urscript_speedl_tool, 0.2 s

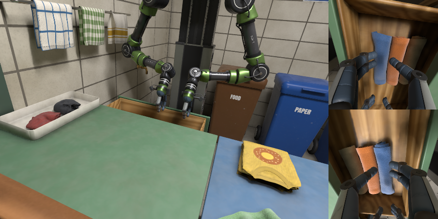R 14 480 1025, -3 99 -10, 36 11 93, 26, tips 0 -22 146, 12 21 146, -12 21 147. L 164 480 966, -4 99 -10, -36 -10 -93, 27, tips 0 22 145, 12 -21 147, -12 -21 147. Base. Camera 1273, 4 43 90, 100 -8 0

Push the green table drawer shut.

speedl(in_tool([0.000, -0.002, -0.005, 0.00, 0.00, 0.04]), a=5) # right
rq_move(207) # right
set_thumb([0.000, 0.006, -0.001]) # right
set_index([0.000, -0.007, -0.001]) # right
set_middle([0.000, 0.000, 0.000]) # right
speedl(in_tool([0.005, 0.003, -0.009, 0.00, 0.00, 0.00]), a=5) # left
rq_move(146) # left
set_thumb([0.000, 0.085, 0.004]) # left
set_index([0.000, -0.084, -0.001]) # left
set_middle([0.000, -0.084, 0.000]) # left
set_base([0.000, 0.000, 0.00])
